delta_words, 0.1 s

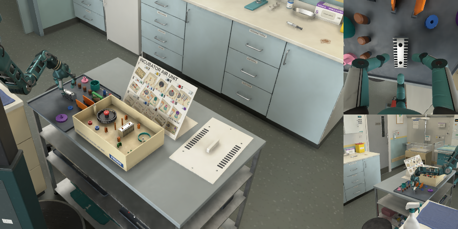R -560 1240 1670, 5 100 3, -86 5 -50, 60, tips 0 -38 153, 33 19 152, -33 19 152. Base. Camera 1308, 3 65 76, 100 -4 0

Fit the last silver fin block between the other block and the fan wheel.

R right 1 down 8 ccw 1 close 6t500506500i496498500m504498500 B500500500
